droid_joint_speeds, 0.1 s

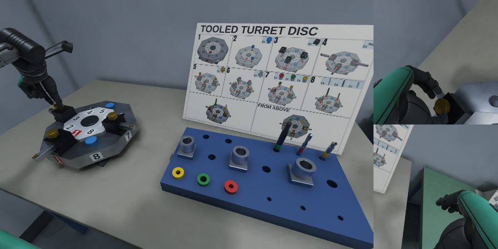R joints 115 87 -56 118 84 -112 48, 372 -401 306, 0 1 -100, 90 -43 0, 96, tips 15 -12 123, 21 106 124, 4 106 125, -13 107 122, -28 104 102. L joints 117 86 -99 88 55 -89 74, 472 623 108, 0 0 -100, -27 -96 0, 34, tips 15 -23 124, 23 -71 125, 6 -71 125, -10 -40 66, -21 -39 59. Torso joints 220. Base. Head 17 32. Camera 153 26 385, 72 25 -65, 29 -96 -5

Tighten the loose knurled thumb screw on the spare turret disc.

[0.00, 0.00, 0.00, 0.00, 0.00, 0.00, 0.00, 0.00, 0.000, 0.000, 0.000, 0.000, 0.000, 0.000, 0.000, 0.000, 0.000, 0.000, 0.000, 0.000, 0.000, 0.000, 0.000, -0.03, 0.02, -0.01, 0.03, -0.01, 0.03, 0.03, 0.65, 0.000, 0.000, 0.000, 0.000, 0.000, 0.000, 0.000, 0.000, 0.000, 0.000, 0.000, 0.000, 0.000, 0.000, 0.000, 0.000, 0.000, 0.000, 0.00, 0.00, 0.00]
